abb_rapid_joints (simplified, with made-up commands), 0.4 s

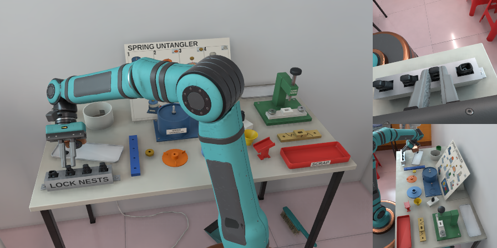R joints -36 11 103 33 100 43, 454 428 79, -71 15 -68, 21 98 0, 16. Base. Camera -351 371 771, 74 -30 -60, -38 -93 0
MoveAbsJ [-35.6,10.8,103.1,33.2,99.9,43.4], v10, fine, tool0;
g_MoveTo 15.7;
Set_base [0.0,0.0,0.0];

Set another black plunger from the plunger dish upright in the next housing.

MoveAbsJ [-35.6,10.9,103.2,33.1,99.7,43.3], v10, fine, tool0;
g_MoveTo 9.9;
